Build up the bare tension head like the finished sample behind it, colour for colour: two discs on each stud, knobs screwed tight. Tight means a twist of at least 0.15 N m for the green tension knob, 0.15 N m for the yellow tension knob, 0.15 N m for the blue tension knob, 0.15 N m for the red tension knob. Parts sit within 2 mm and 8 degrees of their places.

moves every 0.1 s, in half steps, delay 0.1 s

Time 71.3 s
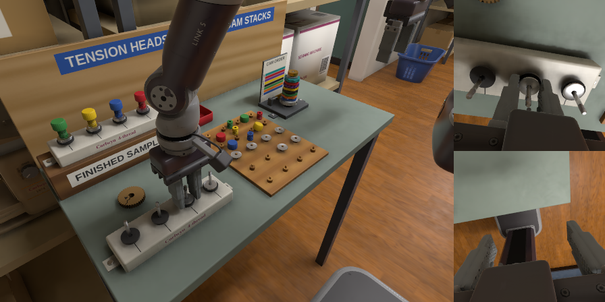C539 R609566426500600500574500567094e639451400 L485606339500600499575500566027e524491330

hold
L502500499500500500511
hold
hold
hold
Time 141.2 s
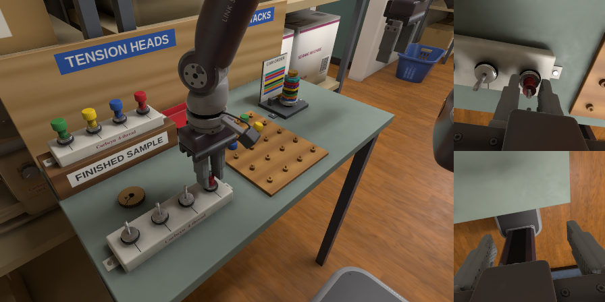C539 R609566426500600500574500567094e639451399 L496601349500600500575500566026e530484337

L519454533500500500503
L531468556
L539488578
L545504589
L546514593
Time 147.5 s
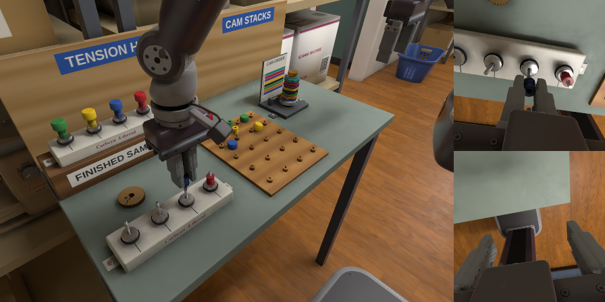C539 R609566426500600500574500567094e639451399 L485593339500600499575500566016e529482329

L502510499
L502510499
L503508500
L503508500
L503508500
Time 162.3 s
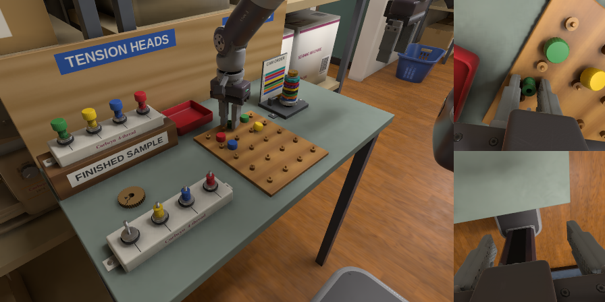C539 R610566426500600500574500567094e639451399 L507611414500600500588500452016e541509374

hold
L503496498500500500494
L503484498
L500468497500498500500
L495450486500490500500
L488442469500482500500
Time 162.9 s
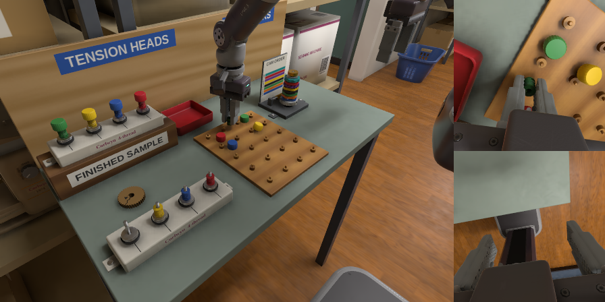C539 R610566426500600500574500567094e639451399 L507607414500600500588500453016e542506374

L474452440500474500500
L462468414500466500500
L457478400500464500500
L456482399497464500500
L456484399497462500500
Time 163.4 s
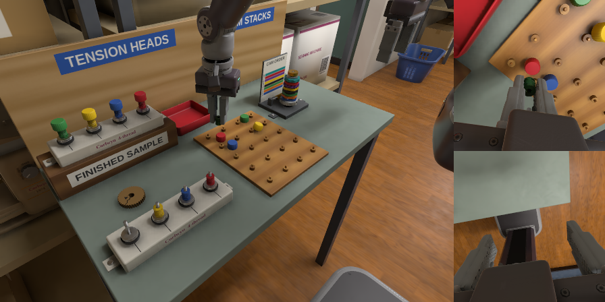C539 R610566426500600500574500567094e639451399 L498597395500600501598500478016e538494363

Re500500500 L456484399498462501500e468474446
L456484399498464501500
L456484399500464500500
L456484396500462500500
L454482397498462501500
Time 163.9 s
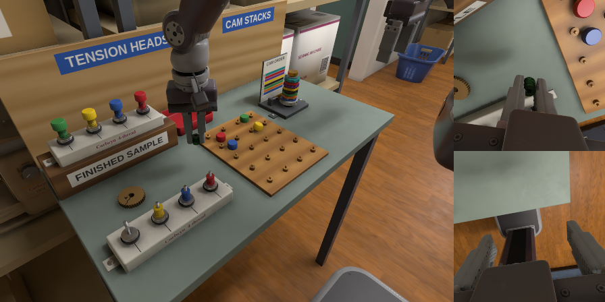C539 R609566426500600500574500567094e639451399 L486594370500600501599500511016e531487349

L456484399497464500500
L456486399497464500500
L456490399498462501500
L456494399498462501500
L456496399498464501500
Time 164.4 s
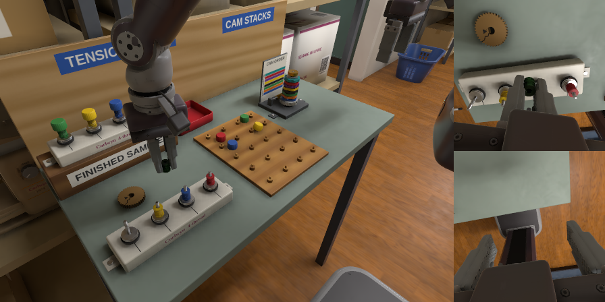C539 R609566426500600500574500567094e639451399 L474591343500600500590500543016e525486333

L455496401498464501500
L462498414498468501500
L471502430498476501500
L479506451498488501500
L486506468
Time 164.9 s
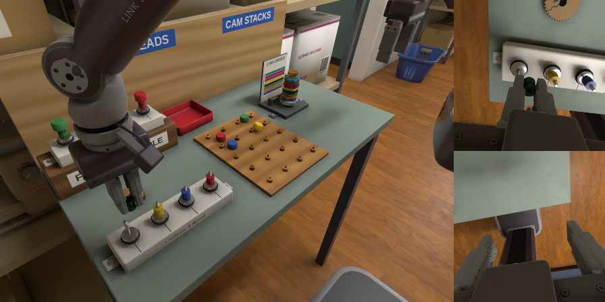C539 R609566425500600500574500567094e639451399 L464591321500600500575500566016e520491320

L495504484
hold
hold
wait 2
L503498500
L503500500
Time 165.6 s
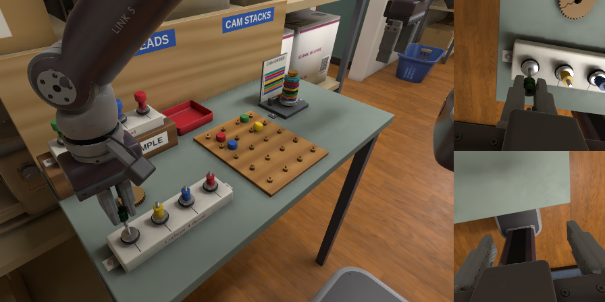C539 R609566426500600500574500567094e639451399 L463592318500600499575500566016e519494317

L503502500
L503504500
L504506499
L504508499
L503508500
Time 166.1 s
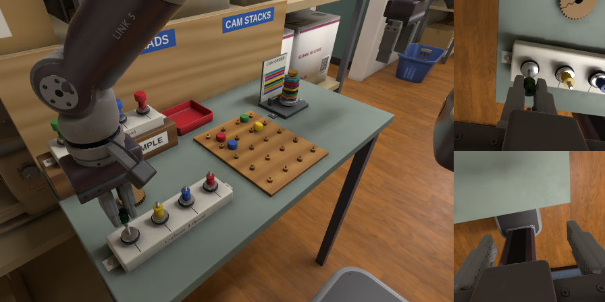C539 R609566426500600500574500567094e639451399 L463593318500600499575500566016e518494317

L503506500
L503506500
L503508500
L503508500
L503508500
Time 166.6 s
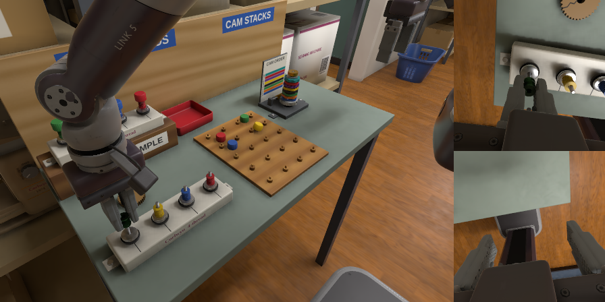C539 R609566426500600500574500567094e639451399 L463596318500600499575500566016e518496317

L502508499
L502508499
L503508500
L504508499
L504508499
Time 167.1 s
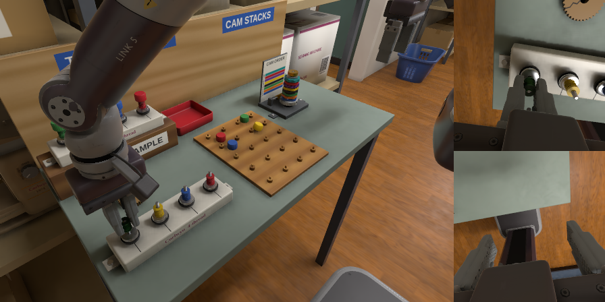C539 R609566425500600500574500567094e639451399 L463599318500600500575500566015e517498317

L503508500
L503508500
L503506500
L503506500
hold
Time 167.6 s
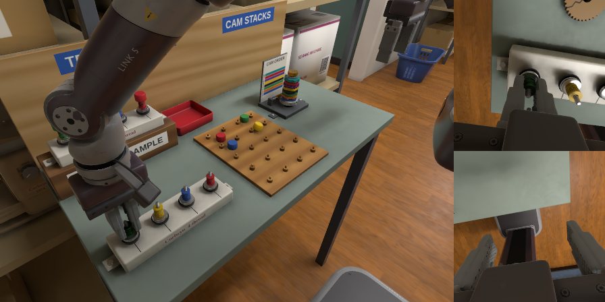C539 R609566426500600500574500567094e639451399 L463602318500600499575500566015e517500317

hold
hold
L502498499500498500511
hold
hold
hold
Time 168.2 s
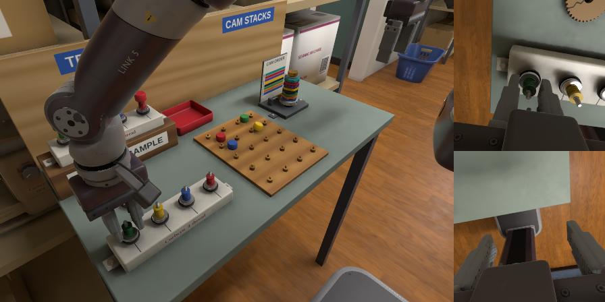C539 R609566426500600500574500567094e639451399 L463602318500600499575500566026e516501317

L504494499
L504474499
L505454504501500502510
L516448528
L530458558
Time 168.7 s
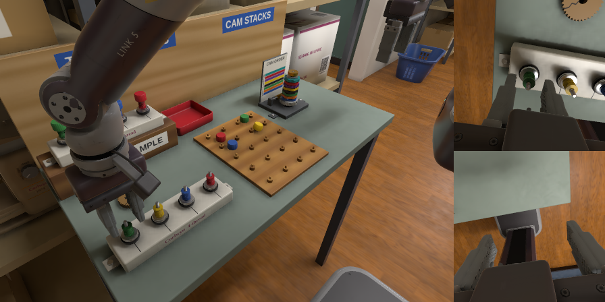C539 R609566425500600500574500567094e639451399 L463596319499600500575500567036e518497317

L541476584
L548490599
L551498604
L552500605
L553506603
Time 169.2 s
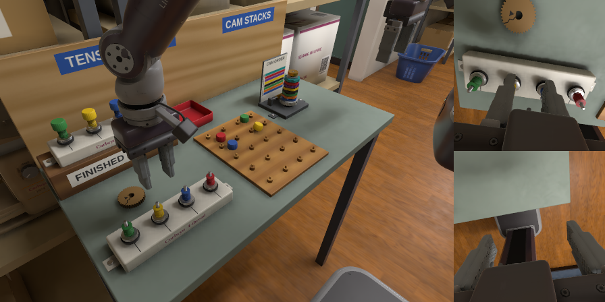C539 R609566426500600500574500567094e639451399 L474592342499600500575501567036e523488329

L553510603
L553514603
L552514605
L551516604
L550516605
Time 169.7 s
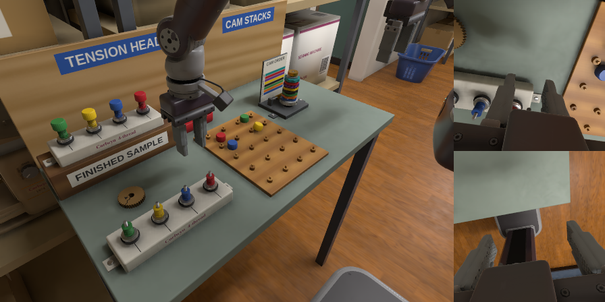C539 R609566426500600500574500567094e639451399 L487596369499600499575501567036e529488346

L551516604
L550516602
L542518588
L535522571
L523524545
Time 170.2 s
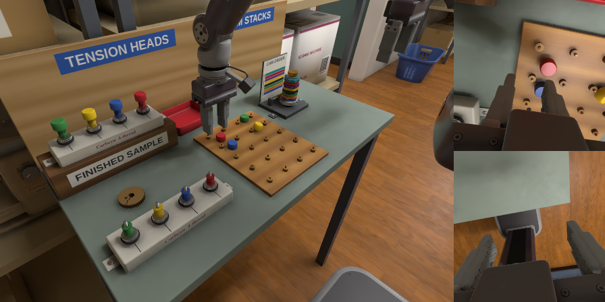C539 R610566426500600500574500567094e639451399 L498600394500600499575501567036e536493361

L513524525
L507514510
hold
hold
hold
L502514499
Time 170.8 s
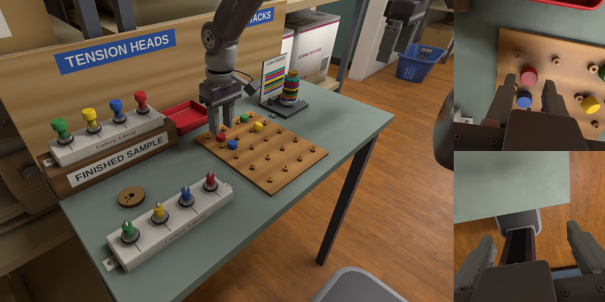C539 R610566426500600500574500567094e639451399 L501605399500600500575500566036e537498366

L500530500
L499532498
L500526497
L502516499500500500500
L503508498500500500486
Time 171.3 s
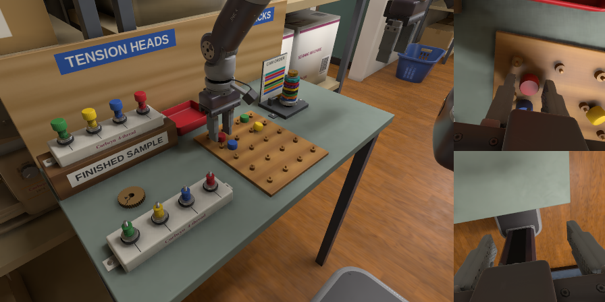C539 R609566426500600500574500567094e639451399 L500611399500600500575500566036e536503366

L502502499
hold
hold
L502498499500500500494
L502492499
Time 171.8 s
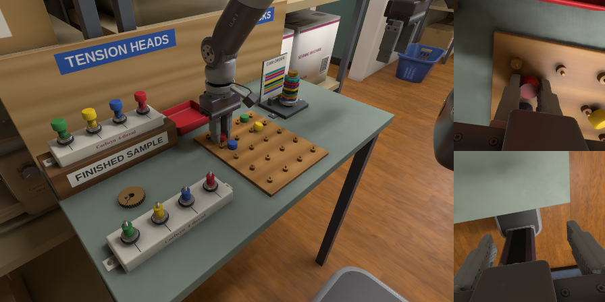C539 R610566426500600500574500567094e639451399 L501612399500600500575500566025e536504367

L502482499
L502470499
L502460496500496500500
L501454484500474500500
L499456471500448500500
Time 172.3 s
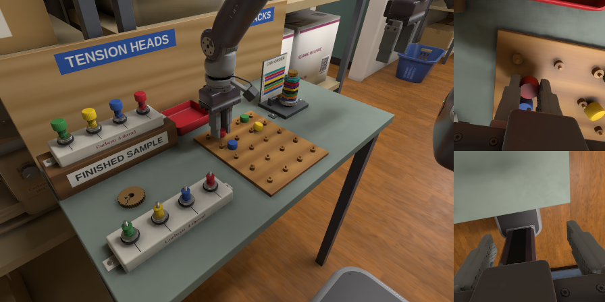C539 R609566426500600500574500567094e639451399 L501607399500600500574500567024e537500366

L498464457500420500500
L497474448499402498500
L496478444499394498500
L497482442497392500500
L497482442498390501500
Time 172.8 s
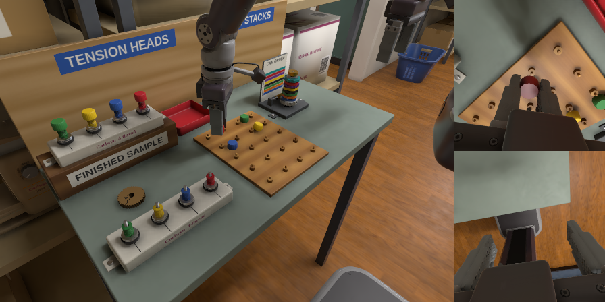C539 R610566426500600500574500567094e639451399 L500599388500600500512500599024e536490359

L496482444498390501500
L496482444500392500500
L496484444500392500500
L497484442500392500500
L497484442497392500500
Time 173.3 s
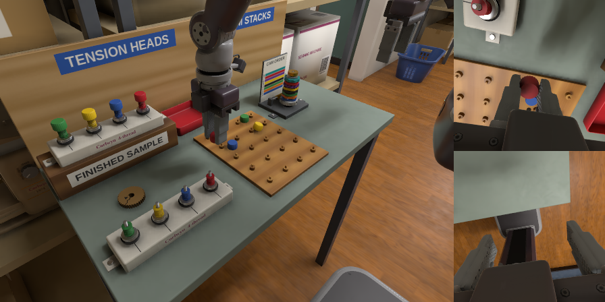C539 R609566426500600500574500567094e639451399 L498595373500600501424500565024e536483350

L497486442497390500500
L496488444498390501500
L497492442498392501500
L497496442500396500500
L498498450500408500500
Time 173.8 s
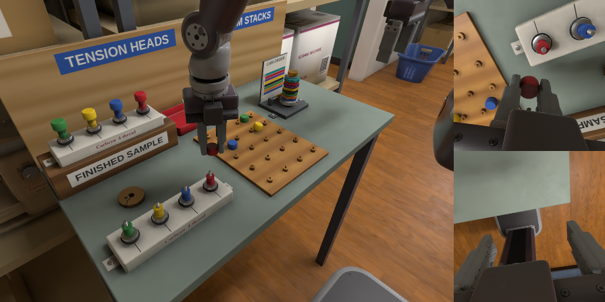C539 R609566426500600500574500567094e639451399 L497592359500600500404500473024e535479341

L498500460498428501500
L499506471497460500500
L500508483
L501504492500498500500
hold
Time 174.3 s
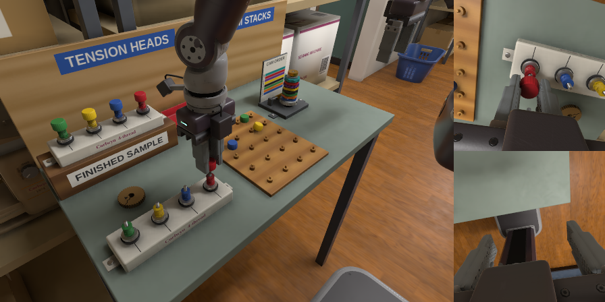C539 R609566426500600500574500567094e639451399 L496593349501600500430500428024e533479336

hold
hold
L503498500
L503500500
L503502500
L503506500
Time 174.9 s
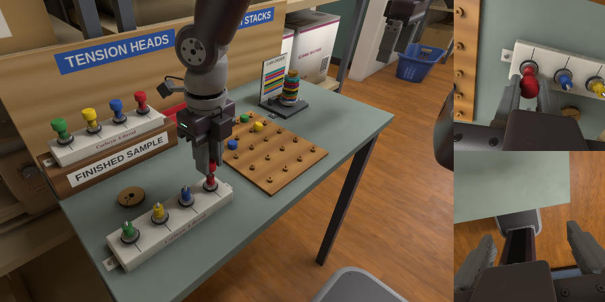C539 R609566426500600500574500567094e639451399 L496593349500600500430500428024e533479336

L503506500
L502506499
L502506499
L503508498
L503506500
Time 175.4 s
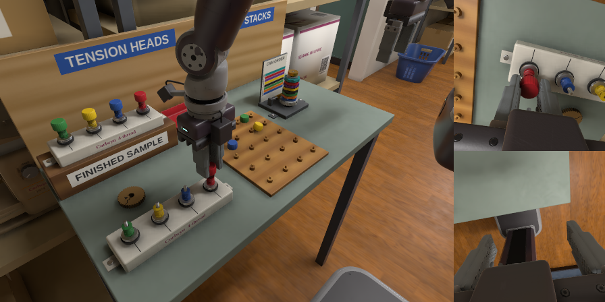C539 R609566426500600500574500567094e639451399 L496595349500600500430500428024e533480336

L503506500
L503504500
hold
hold
L502500499500546500500
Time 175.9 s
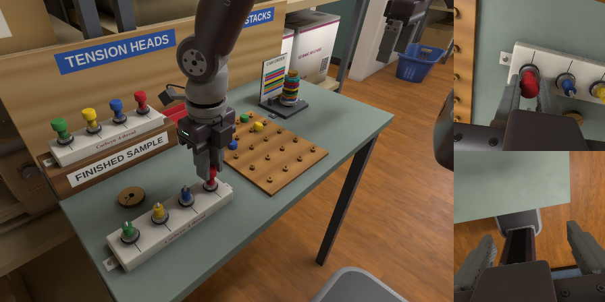C539 R609566426500600500574500567094e639451399 L496597349500600500430500428024e532481336

L502500499500592500500
L502500499500614500500
L502500499500616500500
L502500499502618499500
L502500499502618499500
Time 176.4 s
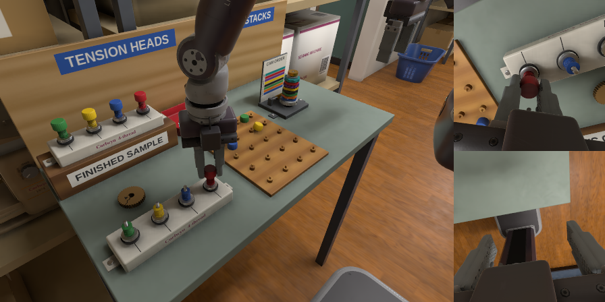C539 R609566426500600500574500567094e639451399 L496597349500600500400500492024e532482336

L502500499500616500500
L502500499500616500500
L502500499500618500500
L502500499500618500500
L502500499500616500500
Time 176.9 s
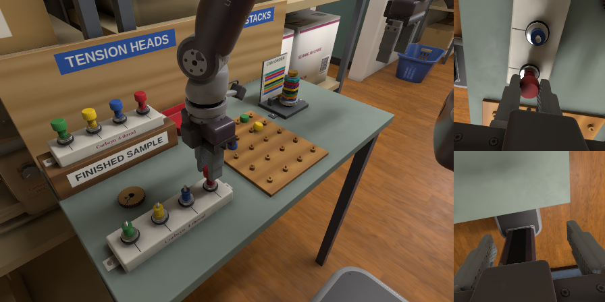C539 R609566426500600500574500567094e639451399 L496597349500600500443500582024e532482336

L502500499502616499500
L502500499502618499500
L502500499500616500500
L502500499500616500500
L502500499500616500500
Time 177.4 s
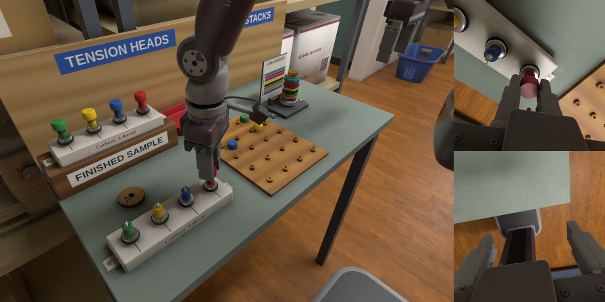C539 R609566426500600500574500567094e639451399 L496597349500600500542500591024e532482336

L502500499500616500500
L502500499500616500500
L503500500502616499500
L503500500502616499500
L502500499500616500500
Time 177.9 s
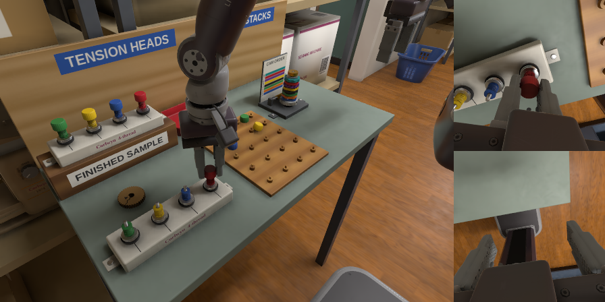C539 R609566426500600500574500567094e639451399 L496597349500600500599500510024e532482336

L502500499500616500500
L502500499500616500500
L502500499500616500500
L502500499500616500500
L502500499500608500500
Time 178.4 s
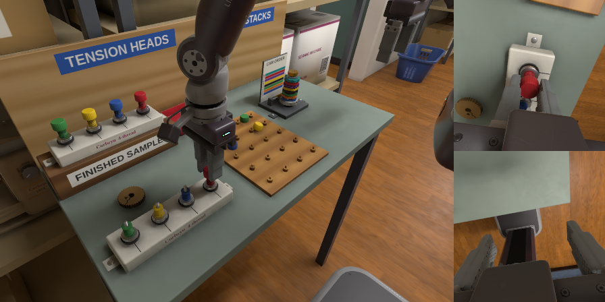C539 R609566426500600500574500567094e639451399 L496597349500600500559500419024e532482336

L503500500500570500500
hold
L502500499500504500500
hold
hold
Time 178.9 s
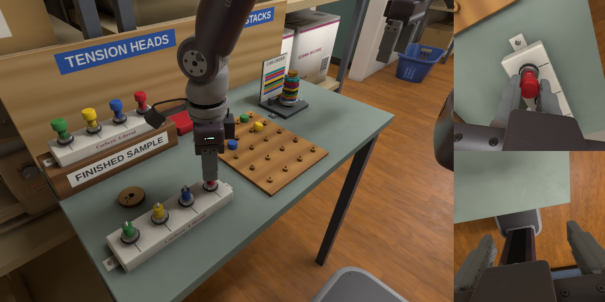C539 R609566426500600500574500567094e639451399 L496597349500600500511500401024e532482336

L502500499500498500510
hold
L503498500500492500500
L503496500500454500500
L504498499500412500500
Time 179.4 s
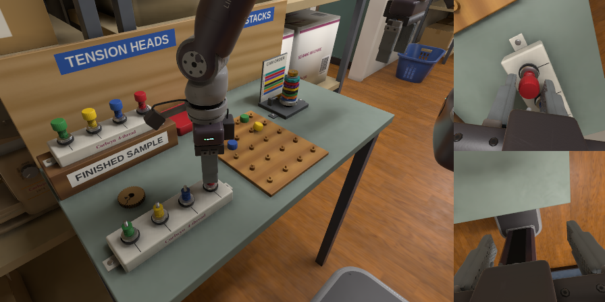C539 R609566426500600500574500567094e639451399 L496598349500600500513500401034e532482336

L502498499498388501500
L502498499498384501500
L502498499500384500500
L503498500500384500500
L503498500500384500500
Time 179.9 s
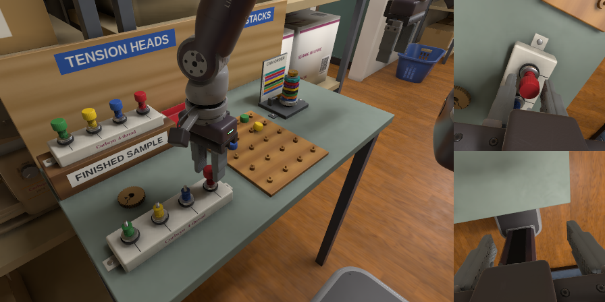C539 R609566426500600500574500567094e639451399 L496597349500600500587500450034e532482336

L503498500498384501500
L503498498498384501500
L502498499500384500500
L502498499500386500500
L502498499500384500500
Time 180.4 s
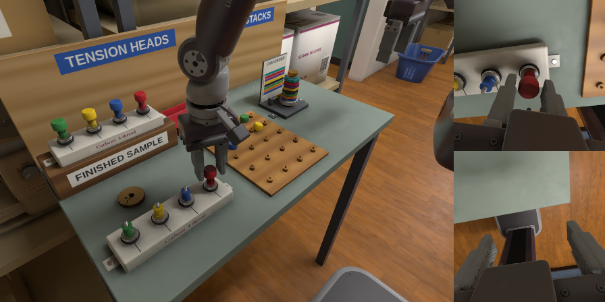C539 R609566426500600500574500567094e639451399 L496597349500600500587500550034e532482336

L503498500500384500500
L503498500500384500500
L503498500500386500500
L502498499500384500500
L502498499498384501500
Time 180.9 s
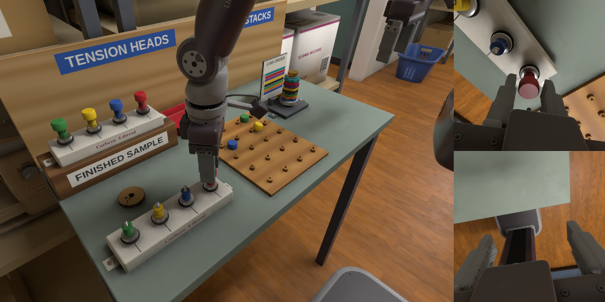C539 R609566426500600500574500567094e639451399 L496598349500600500501500600034e532482336

L504498499498384501500
L504498499500384500500
L502498499500384500500
L502498499500384500500
L503498500498386501500
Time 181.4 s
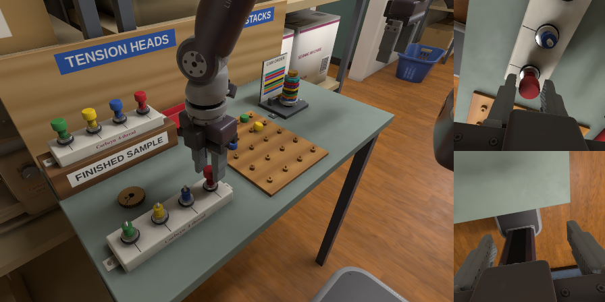C539 R609566426500600500574500567094e639451399 L496598349501600500414501551034e532482336

L503498500498386501500
L503498500498384501500
L502498499501384502500
L502498499501392502500
L502498499500430500500
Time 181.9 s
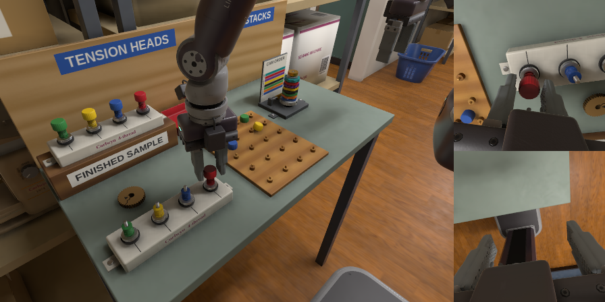C539 R609566426500600500574500567094e639451399 L496598349500600500412500453034e532482336

L503496500498472501500
hold
L503498500500500500486
hold
hold
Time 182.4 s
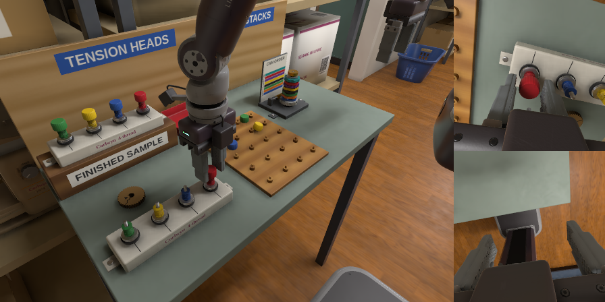C539 R609566426500600500574500567094e639451399 L496597349500600500431500427025e532482336

hold
L502498499500508500494
L502498499500548500500
L502498499500588500500
L502498499500610500500
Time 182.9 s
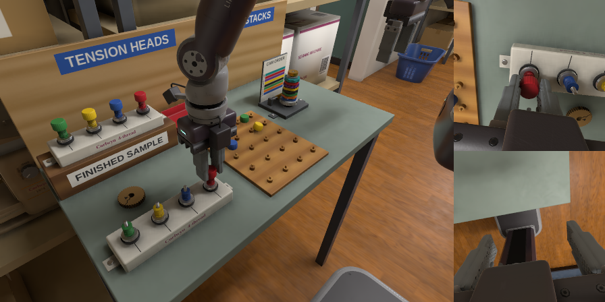C539 R609566426500600500574500567094e639451399 L496597349500600500417500444025e532482336

L502498499502614499500
L502498499502616499500
L502498499502616499500
L502498499500616500500
L502498499500616500500
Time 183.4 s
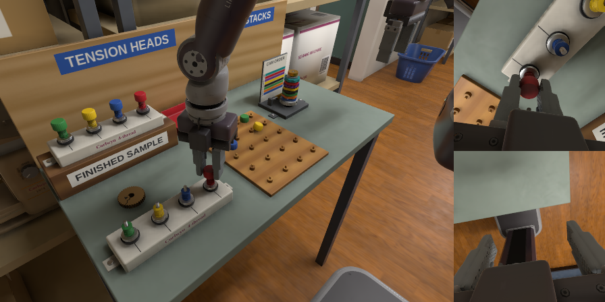C539 R609566426500600500574500567094e639451399 L496598349500600500409500542025e532482336

L502498499500616500500
L502498499500616500500
L502498499500616500500
L502498499502616499500
L502498499502616499500
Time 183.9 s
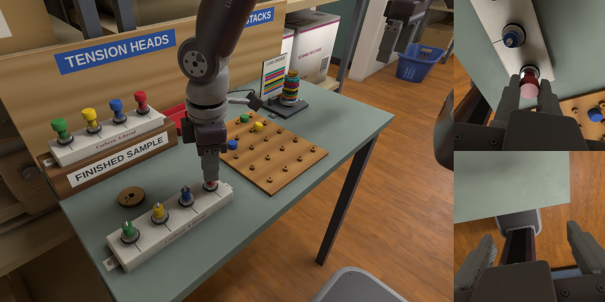C539 R609566426500600500574500567094e639451399 L496598349500600500491500600025e532482336

L502498499500616500500
L502498499500616500500
L502498499500614500500
L502498499500614500500
L502498499502616499500
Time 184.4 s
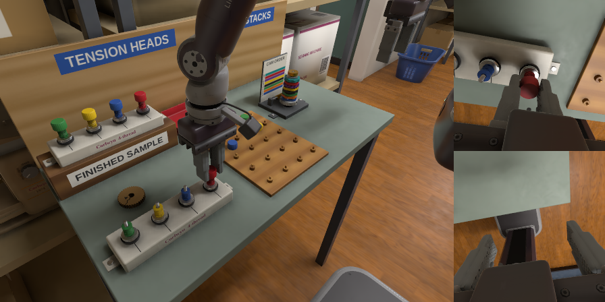C539 R609566426500600500574500567094e639451399 L496598349500600500581500559025e532482336

L503498500502616499500
L503498500502616499500
L503498500500616500500
L503498500500616500500
L503498500500616500500
